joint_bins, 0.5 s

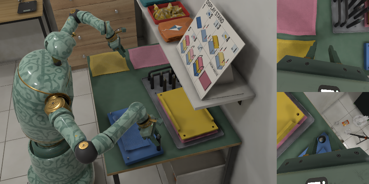R joints 123 74 -99 113 -138 97 -144, 579 -415 100, 39 -18 -90, -43 -90 0, 38. L joints 142 61 -104 126 116 -92 82, 543 244 176, 42 -7 -90, -18 -98 -1, 39. Torso joints 125. Base. Camera 365 -1288 1237, 12 73 -67, 97 -22 -7

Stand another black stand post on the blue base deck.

148 130 136 139 129 160 114 87 122 73 125 101 120 132 172 91 128 128 128 128
